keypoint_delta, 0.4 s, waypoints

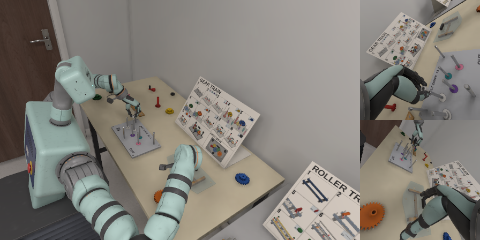R 48 680 599, 0 100 0, 2 0 100, 81, tips 13 -10 103, 18 89 104, 3 90 105. L -191 698 979, 0 100 0, -100 0 -8, 7, tips 13 -28 104, 20 -48 105, 5 -47 105. Base. Camera 807, 4 59 81, 100 -7 0

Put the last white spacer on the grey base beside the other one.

R500500500t500500500i500500500m500500500 L499505500507499500494499499t501489497i498508497m501504499 B500500500
